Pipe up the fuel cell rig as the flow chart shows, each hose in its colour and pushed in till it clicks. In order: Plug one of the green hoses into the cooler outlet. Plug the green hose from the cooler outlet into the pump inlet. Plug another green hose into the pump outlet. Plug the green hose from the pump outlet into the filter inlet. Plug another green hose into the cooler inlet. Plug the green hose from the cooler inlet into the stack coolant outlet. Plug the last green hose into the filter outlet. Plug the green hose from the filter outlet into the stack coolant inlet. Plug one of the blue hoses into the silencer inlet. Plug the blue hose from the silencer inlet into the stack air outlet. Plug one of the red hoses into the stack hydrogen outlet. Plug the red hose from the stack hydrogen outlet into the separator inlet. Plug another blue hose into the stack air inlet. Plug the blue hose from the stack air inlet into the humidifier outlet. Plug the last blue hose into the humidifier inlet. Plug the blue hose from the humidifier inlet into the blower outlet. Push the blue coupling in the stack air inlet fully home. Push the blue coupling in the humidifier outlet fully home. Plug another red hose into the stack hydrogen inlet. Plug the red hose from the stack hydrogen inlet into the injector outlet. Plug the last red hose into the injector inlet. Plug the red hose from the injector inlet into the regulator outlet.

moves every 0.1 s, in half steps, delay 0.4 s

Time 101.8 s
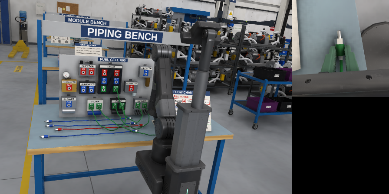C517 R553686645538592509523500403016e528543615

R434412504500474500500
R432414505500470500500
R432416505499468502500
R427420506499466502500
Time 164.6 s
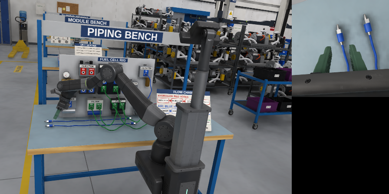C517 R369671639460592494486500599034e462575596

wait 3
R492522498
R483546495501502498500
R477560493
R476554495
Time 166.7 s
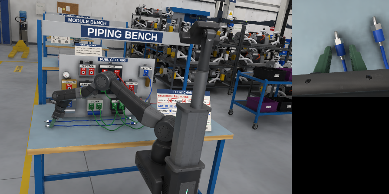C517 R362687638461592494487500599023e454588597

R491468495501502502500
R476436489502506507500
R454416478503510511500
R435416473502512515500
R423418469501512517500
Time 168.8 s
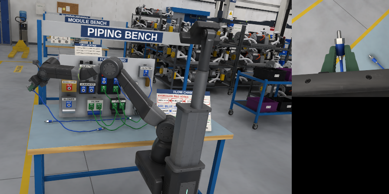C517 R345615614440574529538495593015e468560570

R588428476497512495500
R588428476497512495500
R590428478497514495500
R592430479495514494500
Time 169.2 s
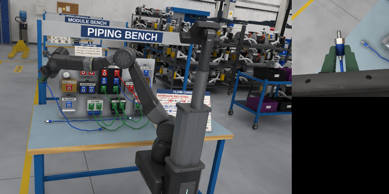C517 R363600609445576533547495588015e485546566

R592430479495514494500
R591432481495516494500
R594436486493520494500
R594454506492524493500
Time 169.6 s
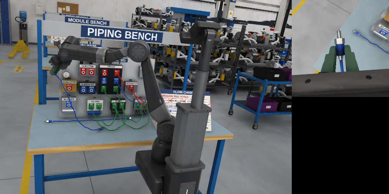C517 R382585604450579536555496584015e501536563

R592476533490526493500
R576512562490526493500
R560538582492522493500
R549552591493520494500
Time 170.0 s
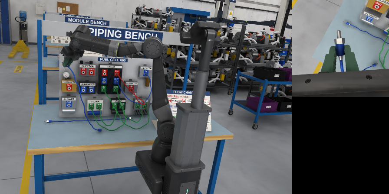C517 R402572602458582540566498575015e516531561

R546554592495518494500
R544554592495516496500
R544554592495514496500
R545554590497514497500
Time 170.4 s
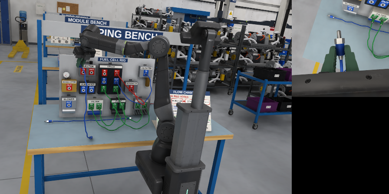C517 R415578617468586540578499563015e521530564

R543556589497516497500
R543556589497516497500
R542554591496514499500
R543554589496514499500
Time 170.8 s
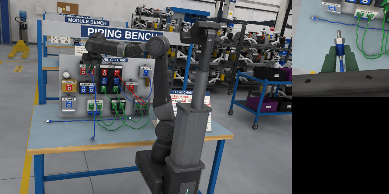C517 R424590637475588540584499554015e519531569

R543554589496514499500
R543556589497512497500
R541554589495512496500
R535546579496512499500
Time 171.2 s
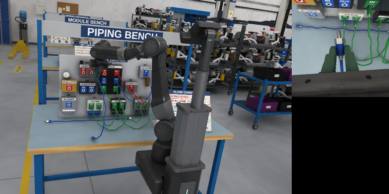C517 R432602656481590540589500545015e515533577

R526536568498510499500
R514522552
R503510538500502500500
R502502521500502500500
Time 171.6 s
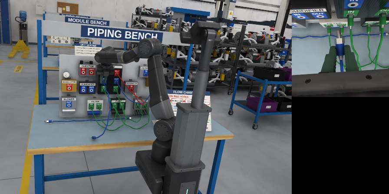C517 R440614675486592538593500536015e509537587

hold
hold
hold
hold
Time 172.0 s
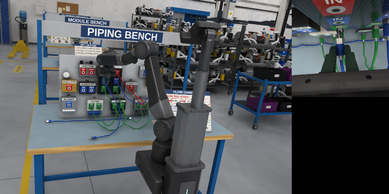C517 R442618684487592538594499534015e506540593

hold
hold
hold
hold
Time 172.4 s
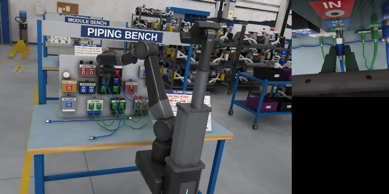C517 R442618684487592538594499534015e506540593

hold
R499500504498500499500
R497500510
R496500513
R497498512
R499496512
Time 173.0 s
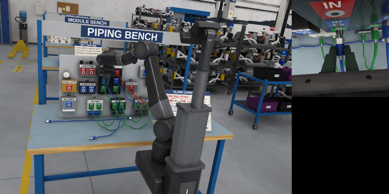C517 R441618685487592537594499534015e505540594

R498496514
hold
R496498513
R496498513
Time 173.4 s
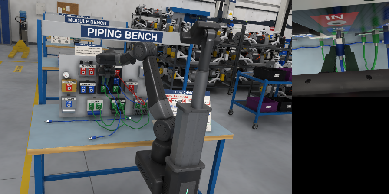C517 R441618687488593536594499534015e504542596

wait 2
R500498506503500503500
R502496499501500502500
R503494497
R502494499504500501500
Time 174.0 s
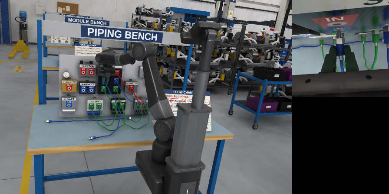C517 R441618687488593535594499534015e503542597

R501496498
R499498496
R499502496
R501502498
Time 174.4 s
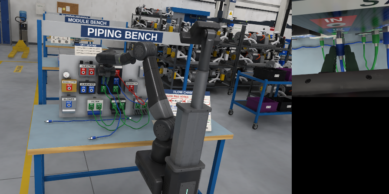C517 R441618687487592536594500534015e504542596

R502504499
R504504501
R504502501
R506498502
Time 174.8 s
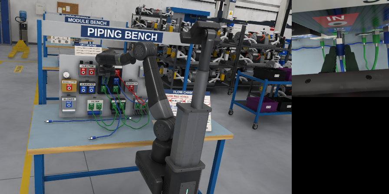C517 R440618687487592537594499533015e504542595

R508496502
R507494504
R503492503
R501492502
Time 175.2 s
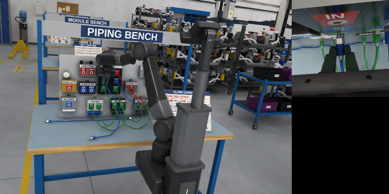C517 R440619687487592536594500534015e504542596

R499492502
R498494501
R496500505
R497500510
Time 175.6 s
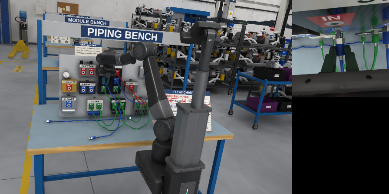C517 R441618687487593536594500534015e504542596

hold
hold
R501500502
hold
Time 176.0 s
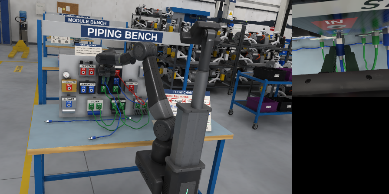C517 R440618688488592536594500533015e503542596

hold
R500500506
R496502515502500501500
R493502523
R492502527
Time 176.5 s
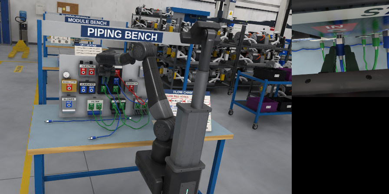C517 R440618689487592537594500534015e503542597

R493502525
R494502519
hold
hold
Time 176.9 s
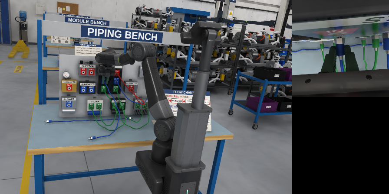C517 R439618690488592536594499534015e502544599

hold
R498502506504500501500
R504500495500500500500
R504500493
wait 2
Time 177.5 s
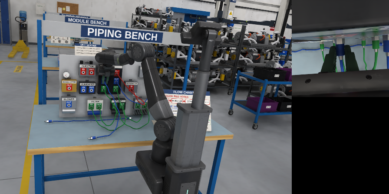C517 R439618690488593536594499534015e502544599

R502500499
R501500502500500500515
hold
hold
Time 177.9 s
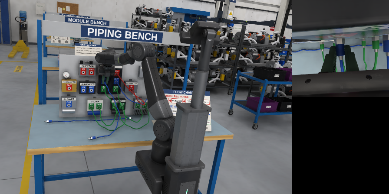C517 R439618690488592536594499534015e502543598

hold
hold
hold
hold
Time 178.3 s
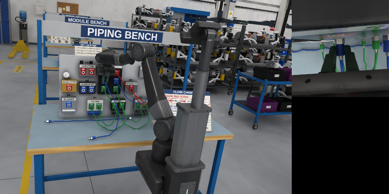C517 R439618690488592536594499534019e502543598

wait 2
R505474483500498500500
R507452462500492500503
R501462440500480500500
R493490425500470500500
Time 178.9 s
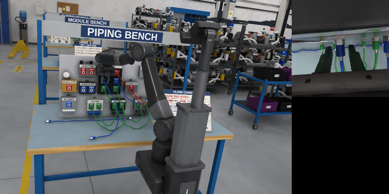C517 R439618690488592536594499534030e502544598

R488512419500464500500
R487520417500462500500
R485524416500462500500
R485526416500462500500
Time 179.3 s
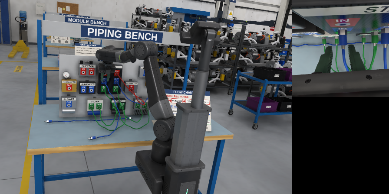C517 R439612682484592535590499543033e507539591

R487530417500460500500
R488534419500460500500
R490536420500462500500
R494538421500462500500
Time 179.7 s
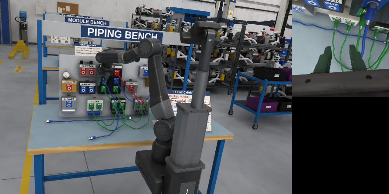C517 R435616664475592530575499566033e512535583

R501542425500460500500
R508544429500460500500
R516550432498462499500
R523554436498462499500
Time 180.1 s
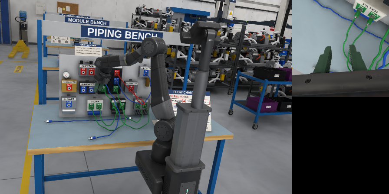C517 R433624647468592522553498585033e515533577

R527558441499462502500
R528562446499462502500
R528566452498462499500
R529570458498460499500
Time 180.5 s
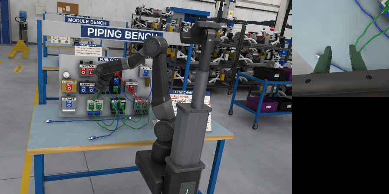C517 R434634632464592512526498596033e517532575

R531572463498460499500
R532572468498462499500
R529568473498464499500
R525566478498466501500
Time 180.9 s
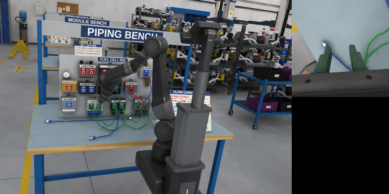C517 R440648621461592501498498600033e515533576

R520560483498474499500
R514548489498484499500
R507526496500492500500
R504508499
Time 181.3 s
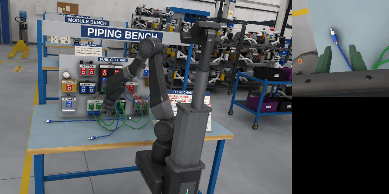C517 R446664615463592489471500596033e508536582

hold
hold
hold
hold
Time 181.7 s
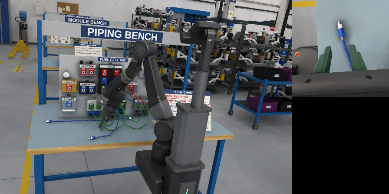C517 R448672613464592485461500592033e503539585

hold
R500500500
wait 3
R485518494500502500500
R468536489500506500500
R464550487
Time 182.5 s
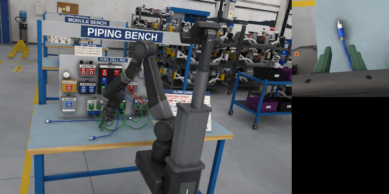C517 R448672613464592485461500592033e503539585

R472550488
R482542491
R489528495501502502500
R495516496
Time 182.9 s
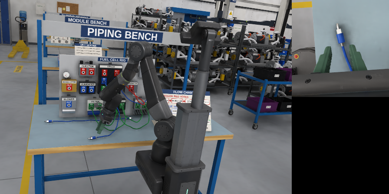C517 R442679611464592486463500593033e496543587

R499508498500500500500
hold
R500500500
hold
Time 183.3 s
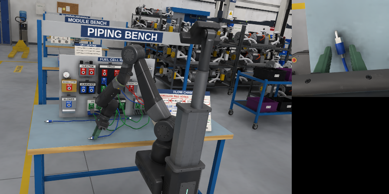C517 R439686610463592486464500593033e489547589

R502500499500500500467
hold
hold
hold
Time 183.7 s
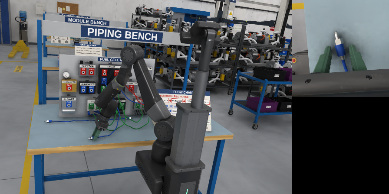C517 R439687610464592486464500593033e488548589

hold
hold
hold
hold
hold
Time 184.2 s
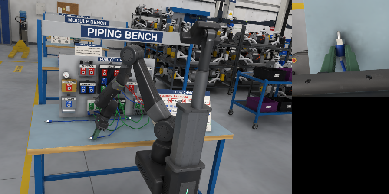C517 R439687610464592486464500593016e488548589

hold
R501468502500506500500
R500438506500514500500
R500428513502524501500
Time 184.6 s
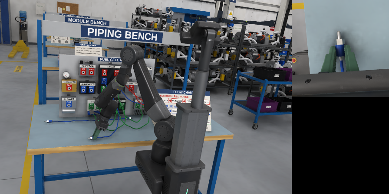C517 R439687610464592486464500593015e488548589

R496434520504534501500
R493436523504538501500
R493434523502538501500
R495434526502538501500
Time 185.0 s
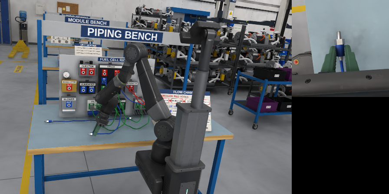C517 R438677611463592490473500596015e495542585

R494434527502540501500
R494436527502540501500
R493438531502538501500
R491442539502538501500
